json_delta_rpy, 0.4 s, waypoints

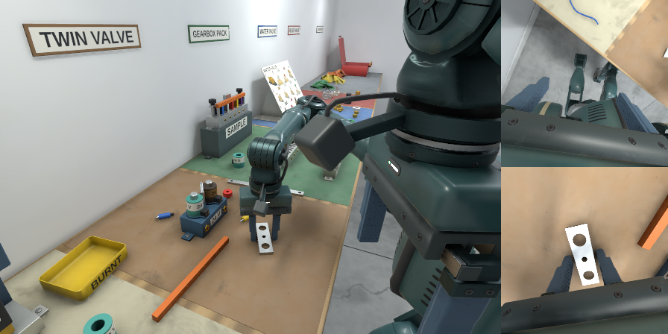R 358 -207 15, 0 0 -100, 99 10 0, 40. L 256 133 258, 0 0 -100, 0 -100 0, 110. Base. Camera 377 313 453, 2 -89 -45, -100 -3 0

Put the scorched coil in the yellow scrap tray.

{"right": {"position": {"x": 6.9, "y": -2.7, "z": 107.0}, "rotation": {"roll": 11.2, "pitch": 1.0, "yaw": -10.2}, "grip": 0.60}, "base": {"forward": -0.2, "left": -0.2, "turn_left": 0.0}}
